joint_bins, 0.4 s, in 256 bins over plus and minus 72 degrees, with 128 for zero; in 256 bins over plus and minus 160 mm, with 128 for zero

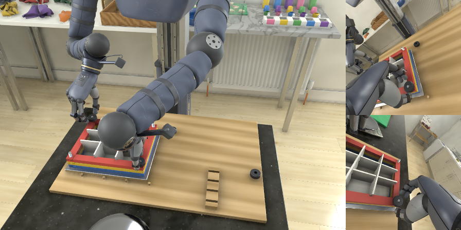R joints 15 15 -46 118 -9 -96 55, 446 -65 81, 1 0 -100, 99 -16 0, 33, tips 15 23 124, 23 71 126, 6 70 125, -10 40 63, -21 39 58. L joints 62 12 -57 38 79 -110 -133, 558 164 80, 0 0 -100, 91 42 0, 33, tips 15 -22 125, 23 -71 125, 6 -71 125, -10 -40 65, -22 -40 56. Torso joints 874. Base. Camera 994 454 635, -72 -30 -62, -37 93 -2

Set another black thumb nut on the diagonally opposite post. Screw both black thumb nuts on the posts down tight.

131 126 129 132 129 121 125 89 128 128 128 128 128 128 128 128 128 128 128 130 128 128 128 130 131 126 135 133 126 133 89 128 128 128 128 128 128 128 128 128 128 128 128 127 128 130 127 128 128 128
